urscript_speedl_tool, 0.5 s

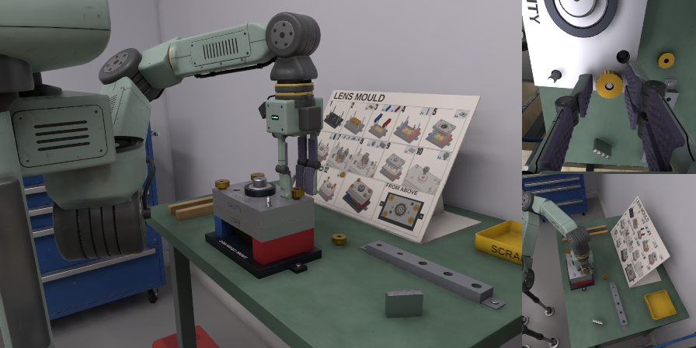R 53 203 721, 0 100 0, 79 0 61, 34. Base. Camera 1188, -1 24 97, 100 4 0

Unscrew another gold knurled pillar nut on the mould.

speedl(in_tool([0.000, 0.000, -0.001, 0.00, 0.00, 1.54]), a=5)
rq_move(182)
set_base([0.000, 0.000, 0.000])
